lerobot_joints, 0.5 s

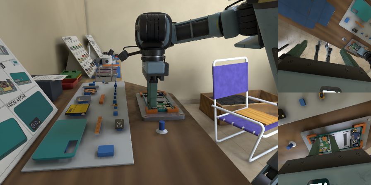R joints 102 56 -72 122 81 -97 79, 440 -247 29, 0 0 -100, -26 -97 0, 31. L joints 140 19 -74 86 -75 112 -108, 499 73 284, 0 0 -100, 0 -100 0, 110. Torso joints 320. Base. Camera 669 261 226, -33 -90 -30, -94 35 -1
{"right_j1.pos": 102.5, "right_j2.pos": 55.5, "right_j3.pos": -71.9, "right_j4.pos": 122.2, "right_j5.pos": 80.8, "right_j6.pos": -96.8, "right_j7.pos": 79.4, "right_grip.pos": 28, "left_j1.pos": 139.5, "left_j2.pos": 18.9, "left_j3.pos": -74.0, "left_j4.pos": 85.9, "left_j5.pos": -74.6, "left_j6.pos": 111.9, "left_j7.pos": -107.7, "left_grip.pos": 100, "t1.pos": 320.1, "forward.pos": 0.0, "left.pos": 0.0, "turn_left.pos": 0.0}

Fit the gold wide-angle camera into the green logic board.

{"right_j1.pos": 104.6, "right_j2.pos": 55.2, "right_j3.pos": -70.2, "right_j4.pos": 120.0, "right_j5.pos": 83.4, "right_j6.pos": -98.9, "right_j7.pos": 77.6, "right_grip.pos": 23, "left_j1.pos": 139.5, "left_j2.pos": 18.9, "left_j3.pos": -74.0, "left_j4.pos": 85.8, "left_j5.pos": -74.6, "left_j6.pos": 111.9, "left_j7.pos": -107.8, "left_grip.pos": 100, "t1.pos": 320.1, "forward.pos": 0.0, "left.pos": -0.1, "turn_left.pos": 0.0}
